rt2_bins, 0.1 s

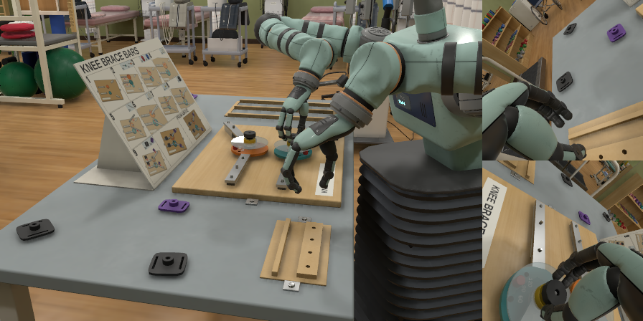R 425 -22 69, -1 -1 -100, 85 52 -1, 30, tips 11 19 104, 21 61 105, 5 61 105. L 521 360 124, 0 0 -100, -100 0 0, 31, tips 13 -18 104, 20 -61 105, 5 -62 105. Base. Camera 759 996 432, -18 -91 -37, -98 20 -1

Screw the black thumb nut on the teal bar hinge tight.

0 128 129 128 129 129 169 154 128 127 128 128 128 128 128 128 128 128 128 128 128 128 128 157 128 128 128 128 128 128 128 128 128 128 128 128
